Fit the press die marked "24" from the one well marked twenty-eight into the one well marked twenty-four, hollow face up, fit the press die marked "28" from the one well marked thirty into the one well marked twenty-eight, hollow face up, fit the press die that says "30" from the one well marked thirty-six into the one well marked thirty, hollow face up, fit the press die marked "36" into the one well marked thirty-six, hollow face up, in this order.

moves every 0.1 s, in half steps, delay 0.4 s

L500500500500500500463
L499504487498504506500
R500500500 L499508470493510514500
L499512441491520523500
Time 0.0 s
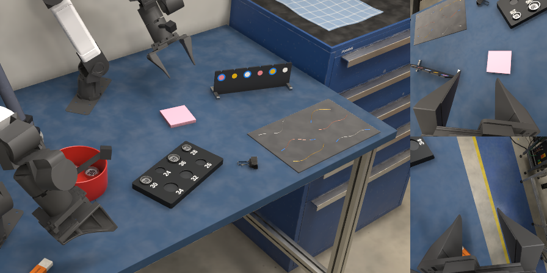C536 R470740498554584496550464421075 L501739656555576465417546468075

L501514413488530531500
L502516392489536536500
L501518379491540538500
L501520375496538538500
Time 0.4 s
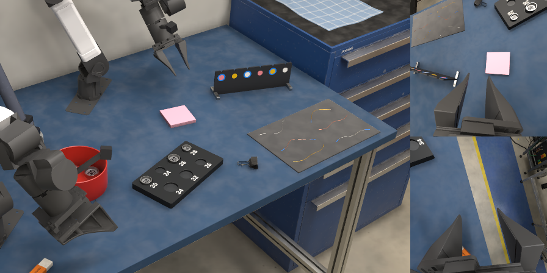C536 R470740498554584496550464421075 L501740652550577461414542472038

L501522375498536538500
L502524377502534536500
L502526380505532532500
L503528383507530529500
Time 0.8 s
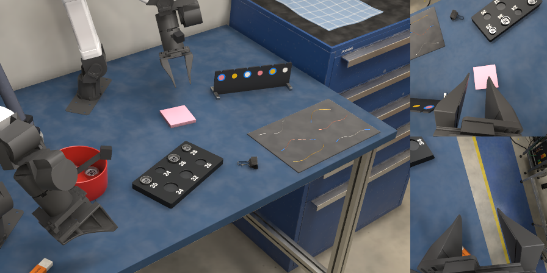C536 R470740498554584496550464421075 L502742634527581448404527491038

L507532384508530527500
L510538393509526523500
L511544406509522516500
L506544431506514512500
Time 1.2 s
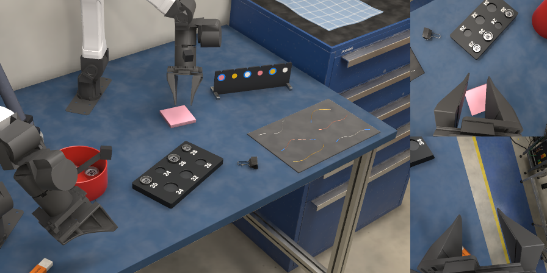C536 R470740498554584496550464421075 L503746614504583445401513512038

L502542455506508509500
L501536477505504506500
L501530488
L502522497503500502500
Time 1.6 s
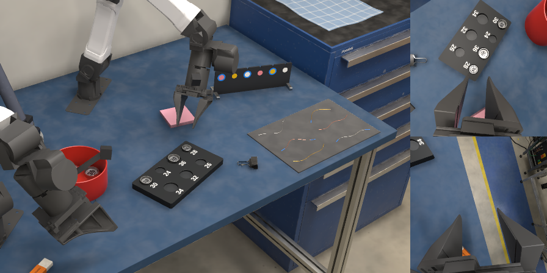C536 R470740498554584496550464421075 L505751598489584448404503526038

hold
hold
hold
hold
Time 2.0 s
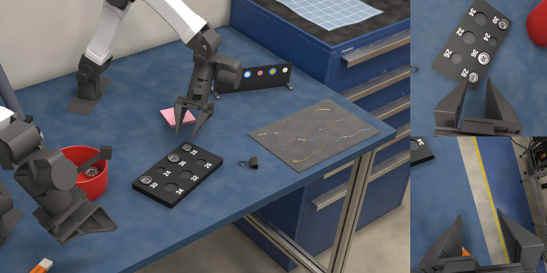C536 R470740498554584496550464421075 L504756595485585449404500529038

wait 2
L507502497496502495500
L512502496491504492500
L515506496489506488500
L515510496487508487500
L512518496487508487500
L507524497
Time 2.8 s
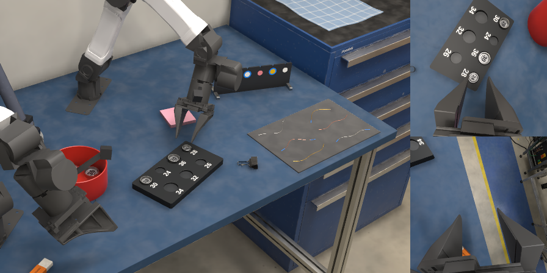C536 R470740498554584496550464421075 L505757596485585449404500528038

L504524498
L502520497493504495500
L504514498
L502510497
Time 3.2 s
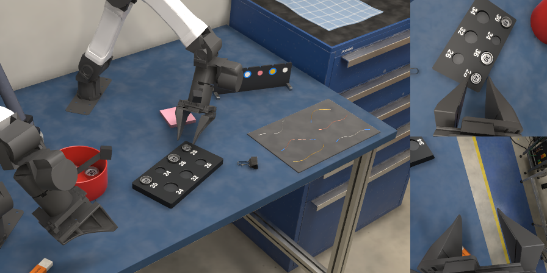C536 R470740498554584496550464421075 L506759596487584447405505530038

hold
hold
hold
hold
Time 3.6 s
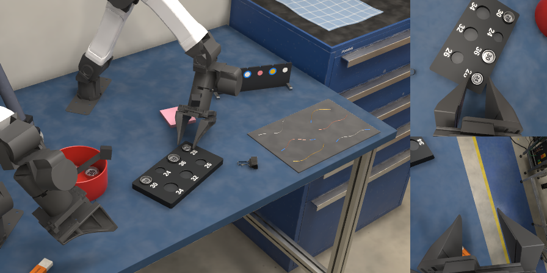C536 R470740498554584496550464421075 L506762596488583446405507531038

hold
L498502499497502501481
hold
hold
hold
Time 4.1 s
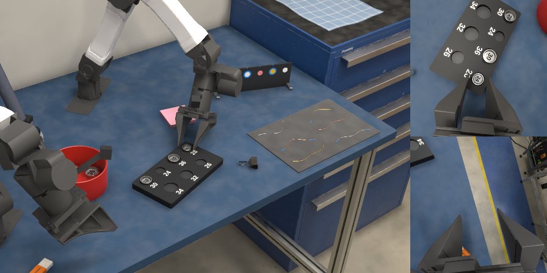C536 R470740498554584496550464421075 L506762596488583445405507531038

hold
L501500498498500499494
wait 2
L501488503503498502500
L499476504508496503500
L492468497513498502500
L481466482517500500500
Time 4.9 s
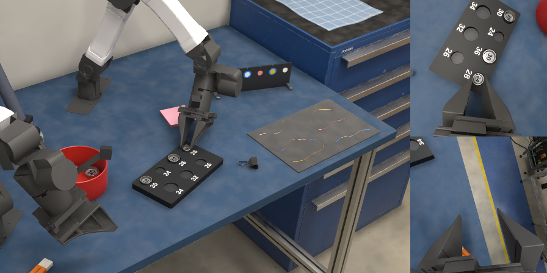C536 R470740498554584496550464421075 L506762596488582445405507532023

L460474453523506499500
L442482426525514495500
L433494410526518494500
L433506407526520494500
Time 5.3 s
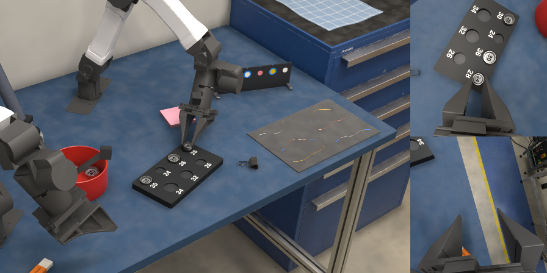C536 R470740498554584496550464421075 L506758594489584447406508532023

L446514419522516493500
L463520438518510495500
L476524464514504497500
L485524483511500498500
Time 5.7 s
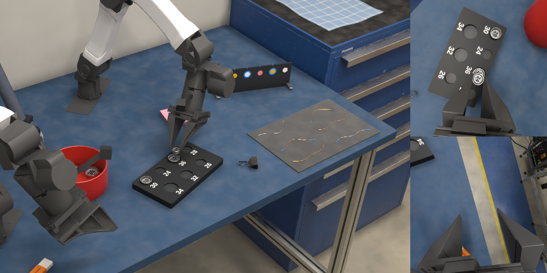C536 R470740498554584496550464421075 L496755581486589456410508544023

L492520494
L497514501506498499500
L502508501
hold
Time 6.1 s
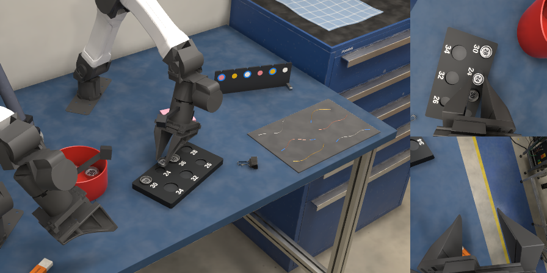C536 R470740498554584496550464421075 L490758572485591462413506550023

hold
hold
hold
L502508494499498502500
L500512490496500502500
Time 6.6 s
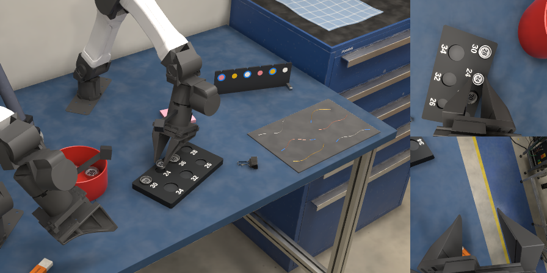C536 R470740498554584496550464421075 L490759572485592464413506550023

L500514490
L500514490
L496508488492502502500
L496504485487506501500
L497500486481506504500
L500498490475506507500
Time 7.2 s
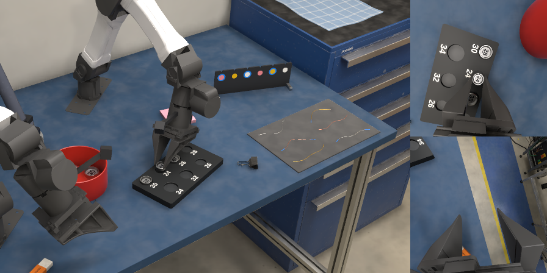C536 R470740498554584496550464421075 L490761572485592464413505550023

L501502498473504511500
L501504503474504513500
L499504504
hold
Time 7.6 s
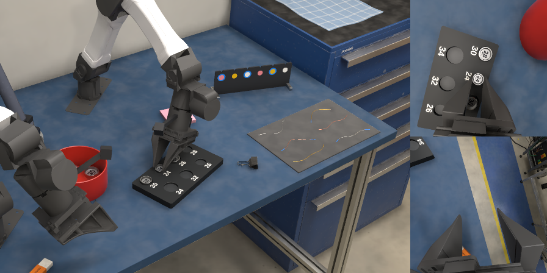C536 R470740498554584496550464421075 L490762571484590460414507550023

L500504500494502501500
L500504500
hold
hold
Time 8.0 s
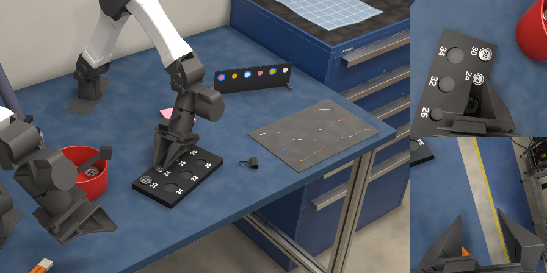C536 R470740498554584496550464421075 L490762572478584451414507550023

hold
L500504500500502500510
L500504500500502500509
hold
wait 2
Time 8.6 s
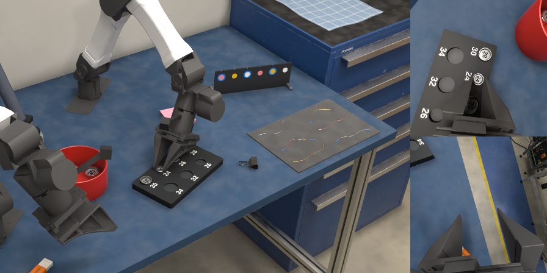C536 R470740498554584496550464421075 L490762572478584450414507550027

hold
L497484501501500503510
L494468498499498504500
L488456489498500503500
L478454475497504505500
L469468454495510504500
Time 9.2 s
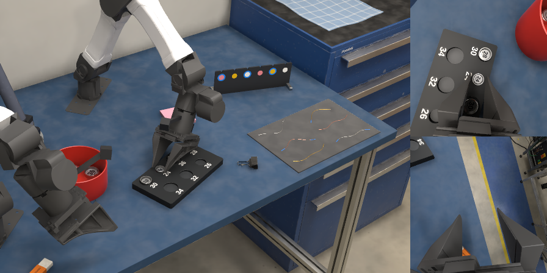C536 R470740498554584496550464421075 L490762572478584450414507550038

L459486440495516504500
L458502442497516505500
L463514455498512506500
L472516474498508506500
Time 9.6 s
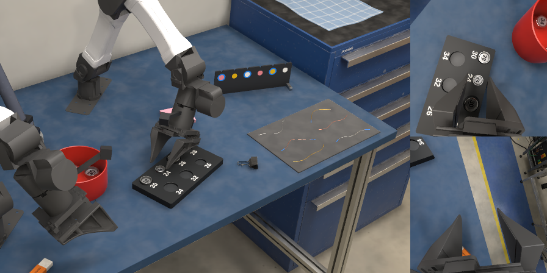C536 R470740498554584496550464421075 L488756569477583449415508552042

L480516486501504506500
L490512493
hold
hold
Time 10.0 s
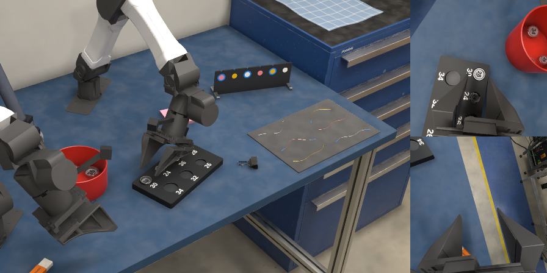C536 R470740498554584496550464421075 L482757561472582451419508558042

hold
hold
hold
hold
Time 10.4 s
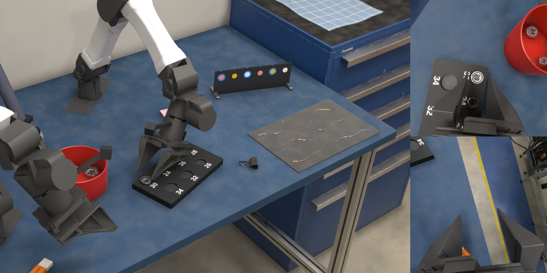C536 R470740498554584496550464421075 L481759561471582451420507559042

L499506494497500501500
L500512493
L500516493
L500516493
L501514496
hold
L499506497
hold
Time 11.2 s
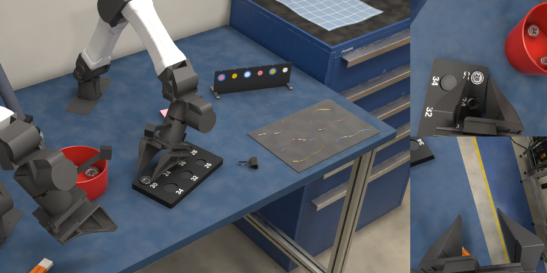C536 R470740498554584496550464421075 L481760561471582451420507559042

hold
hold
hold
L499502497498500503481
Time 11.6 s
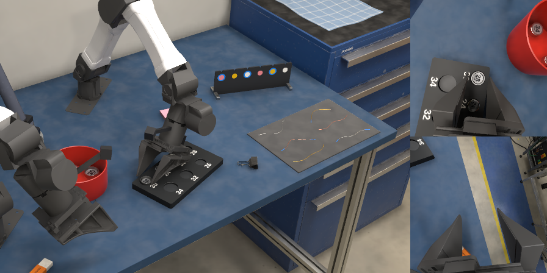C536 R470740498554584496550464421075 L481762561471582451420507559042

hold
hold
L498500496499500502500
hold
L499500497500500500494
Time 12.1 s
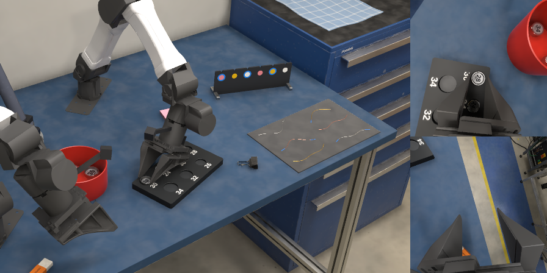C536 R470740498554584496550464421075 L482762561471582451420507559027

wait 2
L501488503503498499500
L504474508506496499500
L511468520508494498500
L521468536511488498500
L534478557516482499500
L548486579519474496500
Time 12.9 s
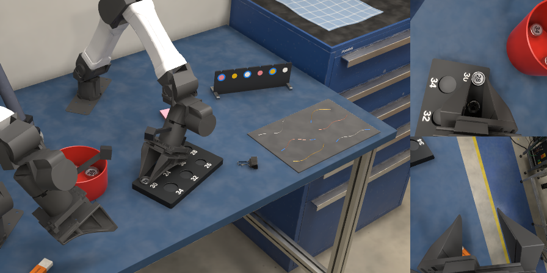C536 R470740498554584496550464421075 L481761560471582450420507559027

L559494594521470495500
L565498603522466493500
L570502606520466492500
L571504605520468492500
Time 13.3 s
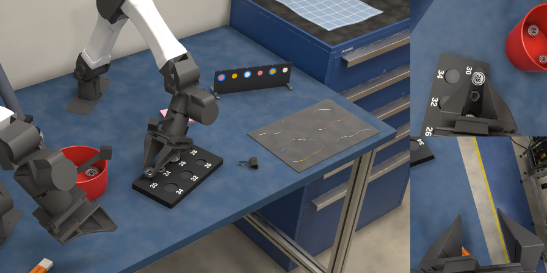C536 R470740498554584496550464421075 L486756566476584451416507554027

L571508598518470491500
L568510588516472491500
L553512571513478492500
L539514553509484494500
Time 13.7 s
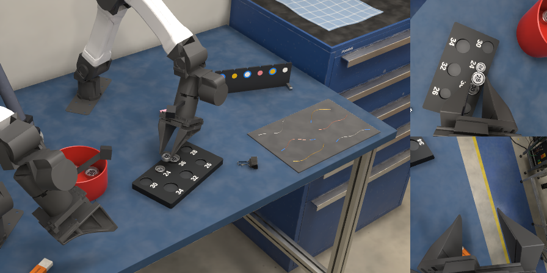C536 R470740498554584496550464421075 L496755581486588455409506540027

L524516536508490496500
L513520523506494499500
hold
L505512506
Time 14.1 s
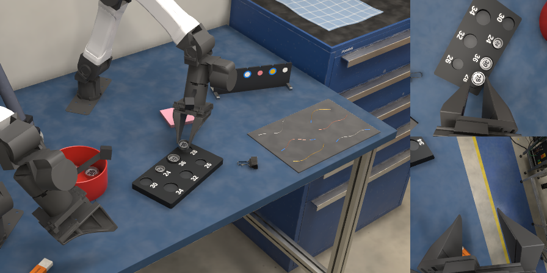C536 R470740498554584496550464421075 L505756593495591460404507528027

hold
hold
hold
hold
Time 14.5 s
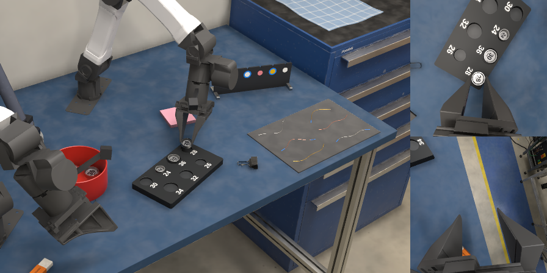C536 R470740498554584496550464421075 L506758595495592461403506525027

hold
L506510502501498498500
L507516500
L507520500503496499500
L506520499501498498500
L503512492496500499500
L500504486488504499500
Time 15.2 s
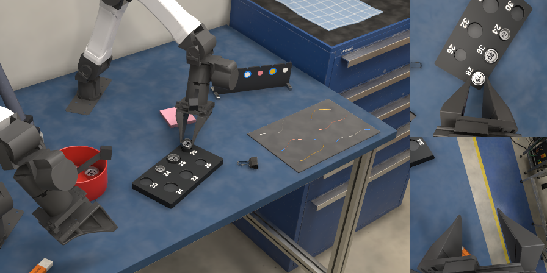C536 R470740498554584496550464421075 L507759595496592461403506525027

L501500484481506499500
L501498488473506501500
L502502497471504504500
L501504503471502504500
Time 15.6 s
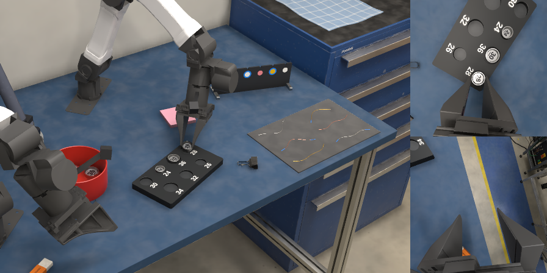C536 R470740498554584496550464421075 L507761595495592462403506525027

L501502503478502504500
L502502501
hold
hold
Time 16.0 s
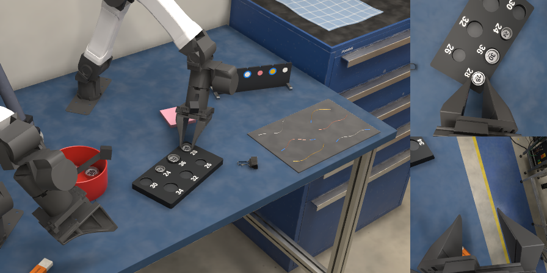C536 R470740498554584496550464421075 L506762595493588454403506525027

hold
hold
hold
L501502498498502499510
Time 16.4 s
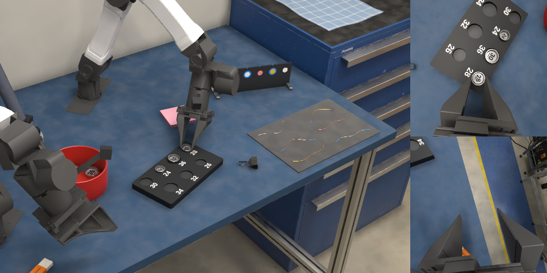C536 R470740498554584496550464421075 L506762596492585447403506525027

L501502498498502499509
hold
hold
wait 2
L497484501499500502508
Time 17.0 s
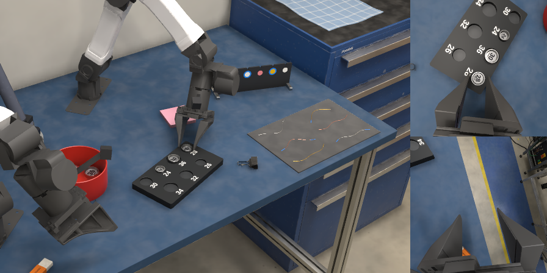C536 R470740498554584496550464421075 L506762596492585447403506525036

L494468498
L489456488496504502500
L482452470494508501500
L469468450493514503500
L456484433492520502500
L455500438493518503500
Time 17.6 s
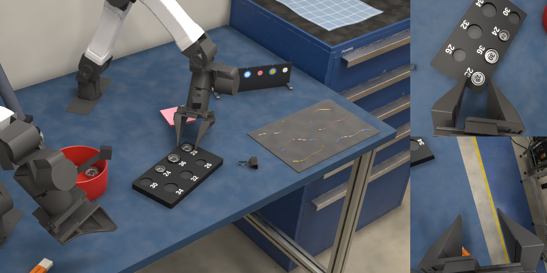C536 R470740498554584496550464421075 L506761596492584447403507525044

L461512451495514504500
L475516469496508502500
L485516483496504502500
hold
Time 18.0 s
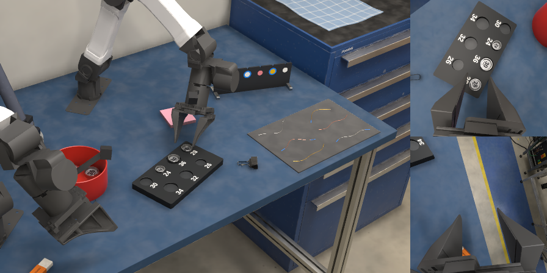C536 R470740498554584496550464421075 L502756589488583446406508532044

hold
L502500494
hold
L501500496499500502500
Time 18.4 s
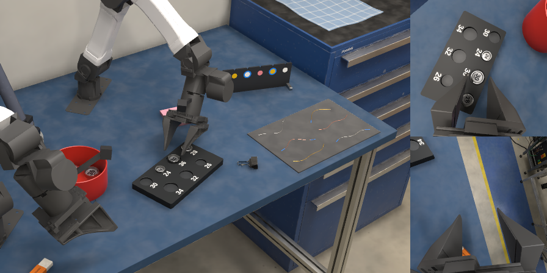C536 R470740498554584496550464421075 L498759584484583446408507537044

hold
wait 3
L499506497497502501500
L501512496497504498500
L501516496
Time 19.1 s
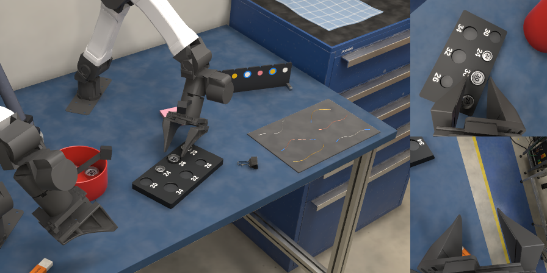C536 R470740498554584496550464421075 L498759584484582446408507538044

L499516494497504498500
L499512497
L499508497
hold
hold
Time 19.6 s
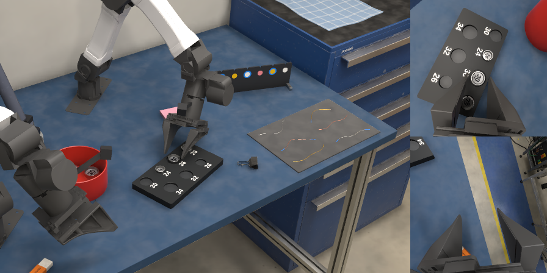C536 R470740498554584496550464421075 L498761584484582446408507538044

L498502496
hold
hold
L499500497497502501481
hold
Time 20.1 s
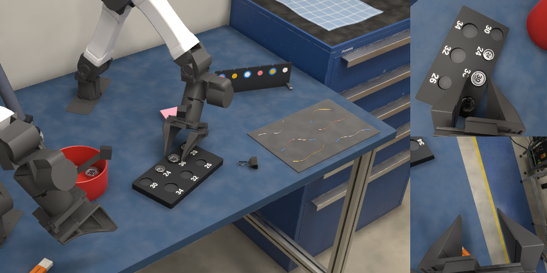C536 R470740498554584496550464421075 L498762584484582446408508538044

hold
hold
hold
L499500497498502499494
hold
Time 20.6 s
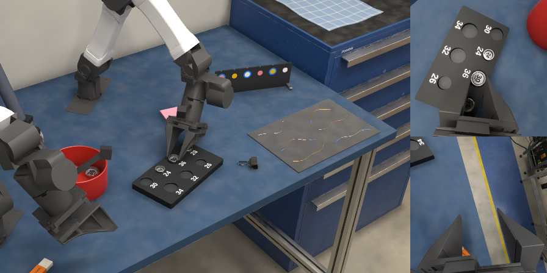C536 R470740498554584496550464421075 L498762584484582445408508539029

hold
L499488504503500502500
L497476508508496503500
L490468500512498501500
L479470488518502498500
L461480458524512497500
L444492433528520495500
L432500415527524492500
L429510412527526492500
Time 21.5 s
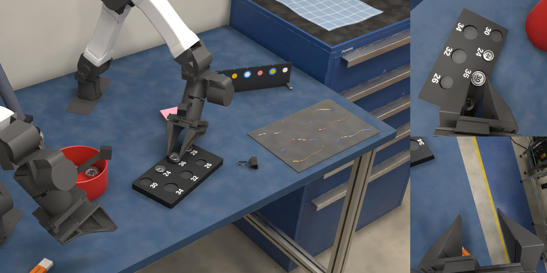C536 R470740498554584496550464421075 L498759583485583446408508539029

L439514426523520491500
L455518442517514492500
L473520465513508495500
L488520479
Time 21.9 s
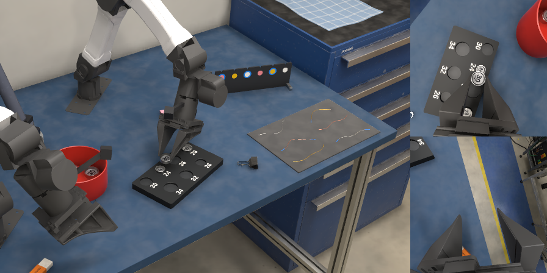C536 R470740498554584496550464421075 L490756571483588456414508550029

L498516489507500497500
hold
hold
hold
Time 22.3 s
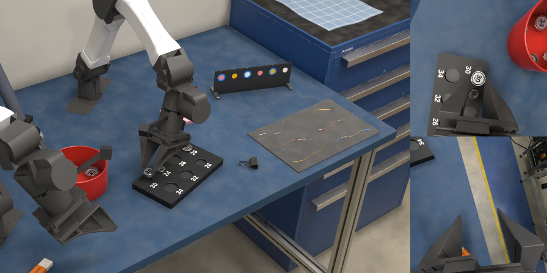C536 R470740498554584496550464421075 L482757561482591463420508559029

hold
hold
hold
L499508497499500502500
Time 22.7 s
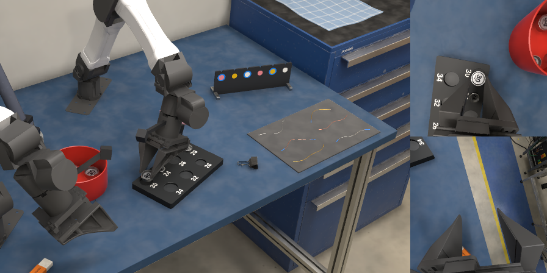C536 R470740498554584496550464421075 L482758560483592465420508559029

L496512495498500503500
L493516495498502503500
L495516494496502502500
L494510488492504502500
L494502484488506504500
L496498485481506506500
L500498490476506510500
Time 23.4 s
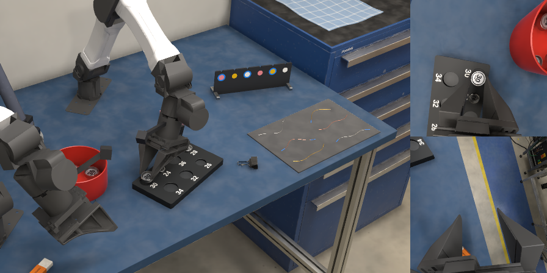C536 R470740498554584496550464421075 L482760561482592465420507560029

L500504500475504515500
L501506506476504517500
hold
L501506503
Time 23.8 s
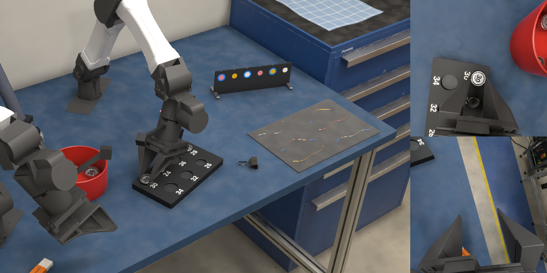C536 R470740498554584496550464421075 L481761560480590462420508560029

hold
L499504502497502501500
hold
hold
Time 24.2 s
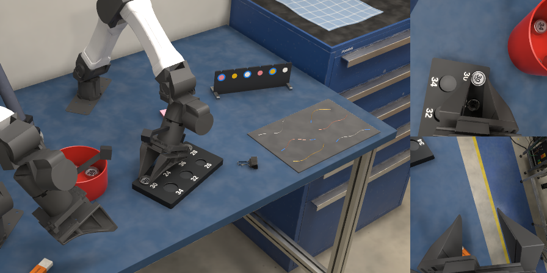C536 R470740498554584496550464421075 L482762561473584453420507560029

hold
L502506501501500498510
L502506501501500498509
hold
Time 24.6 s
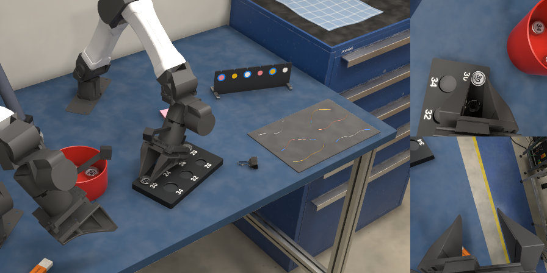C536 R470740498554584496550464421075 L482762561472583452420508560029

L502504501
hold
hold
L497490508502504497506
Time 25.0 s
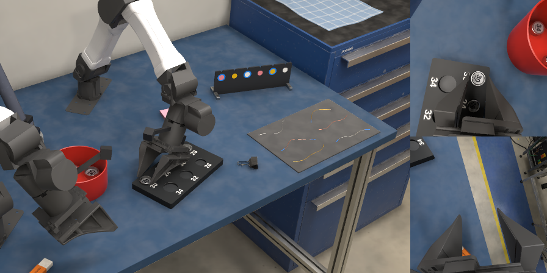C536 R470740498554584496550464421075 L482762561472583452420508560038

L491476516505512493500
L484470523506528487500
L476468527506550477500
L467474531504574466500
L457478534501598457500
L452486535500614451500
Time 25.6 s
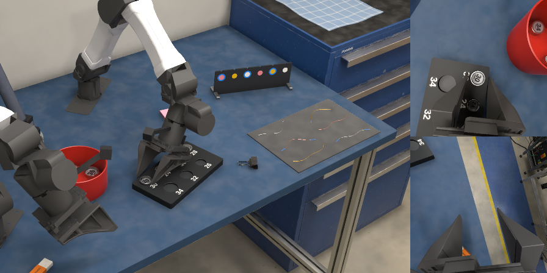C536 R470740498554584496550464421075 L481760561472584453421508561044

L452488535499626448500
L453492536499632448500
L457492538498634450500
L458494539498636453500
